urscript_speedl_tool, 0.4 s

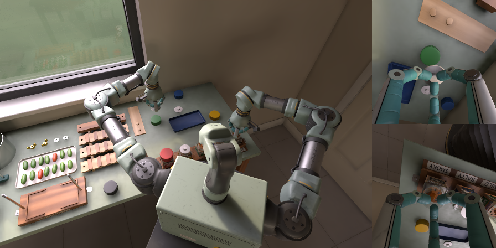R 254 838 654, 0 100 0, -99 0 -15, 13, tips 0 -15 132, 13 7 132, -12 7 132. L -156 835 823, 0 100 1, -96 -1 29, 12, tips 0 14 132, 12 -7 132, -13 -7 132. Base. Camera 929, 1 76 65, 100 -1 0

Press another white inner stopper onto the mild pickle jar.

speedl(in_tool([0.000, 0.000, -0.076, 0.00, 0.01, -0.44]), a=5) # right
rq_move(219) # right
set_thumb([0.000, -0.009, 0.000]) # right
set_index([0.005, 0.003, 0.000]) # right
set_middle([-0.007, 0.003, -0.001]) # right
speedl(in_tool([0.083, -0.195, -0.028, 0.02, 0.00, 0.67]), a=5) # left
rq_move(255) # left
set_thumb([0.000, 0.000, 0.000]) # left
set_index([0.000, 0.000, 0.000]) # left
set_middle([-0.001, -0.002, 0.003]) # left
set_base([0.000, 0.000, 0.000])
